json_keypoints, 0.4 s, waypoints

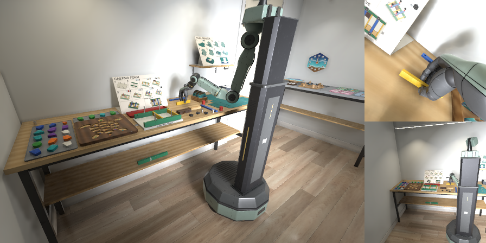R 526 250 33, 4 0 -100, 100 7 4, 18, tips 20 37 149, 31 74 150, 9 73 150, -13 48 79. Base. Camera -779 1112 488, 77 -50 -39, -54 -84 1
{"arm": {"points": [521.8, 250.1, 152.8, 507.6, 248.9, 32.1, 545.3, 251.5, 33.6], "thumb": [19.9, 36.8, 148.6], "index": [30.9, 74.2, 149.9], "middle": [8.5, 73.2, 150.0], "ring": [-13.2, 48.1, 79.3]}, "base": [0.0, 0.0, 0.000]}

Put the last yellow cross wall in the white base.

{"arm": {"points": [521.6, 250.1, 148.7, 514.1, 249.5, 28.3, 538.6, 251.1, 29.3], "thumb": [19.4, 42.8, 148.6], "index": [30.9, 66.3, 149.9], "middle": [8.6, 63.9, 150.1], "ring": [-13.2, 48.5, 78.4]}}
